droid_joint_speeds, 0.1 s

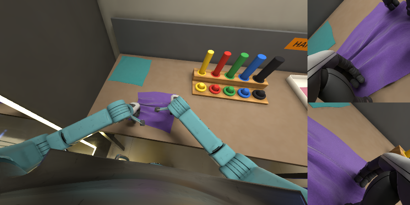R joints 24 6 -47 92 -11 -78 53, 467 -45 821, 1 0 -100, 100 -8 1, 45, tips 15 17 124, 21 77 126, 4 77 126. L joints 18 33 -49 118 8 -83 54, 373 146 831, -14 1 -99, -99 3 14, 30, tips 15 -25 124, 21 -69 126, 5 -70 126. Torso joints 370. Base. Head 9 57. Camera 117 10 1412, 53 8 -84, 15 -99 0

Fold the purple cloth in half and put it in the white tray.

[0.00, 0.00, 0.00, -0.03, 0.00, 0.03, 0.00, 0.53, 0.000, 0.000, 0.000, 0.000, 0.000, 0.000, 0.000, 0.000, 0.000, -0.03, -0.02, -0.02, -0.07, -0.04, 0.07, 0.01, 0.69, 0.000, 0.000, 0.000, 0.000, 0.000, 0.000, 0.000, 0.000, 0.000, 0.000, 0.000, 0.000, 0.00, 0.00, 0.00]
